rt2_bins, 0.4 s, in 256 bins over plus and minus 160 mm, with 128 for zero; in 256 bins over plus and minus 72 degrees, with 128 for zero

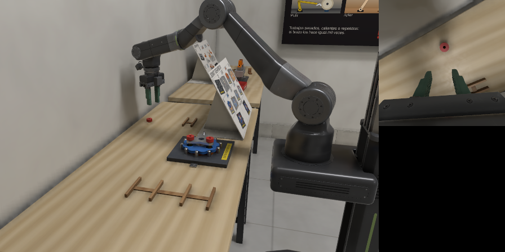R 702 -223 112, 0 0 -100, -37 -93 0, 41. Base. Camera 184 1013 494, 26 -90 -35, -96 -27 0

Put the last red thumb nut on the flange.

0 150 110 83 128 128 148 153 128 128 128
